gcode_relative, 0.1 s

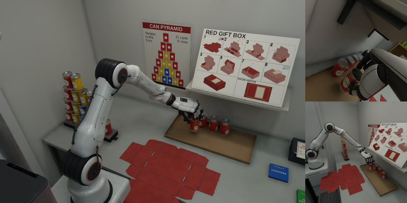R 705 -237 113, 10 -28 -96, 34 -89 29, 29, tips 21 32 176, 22 101 177, 9 62 90, -14 59 80, -31 59 73. Base. Camera -332 -517 1011, 72 38 -58, 42 -90 -6

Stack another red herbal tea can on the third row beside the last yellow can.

G91 G1 X-5.7 Y19.9 Z2.7 A-0.1 B-0.1 C3.0 S13.9
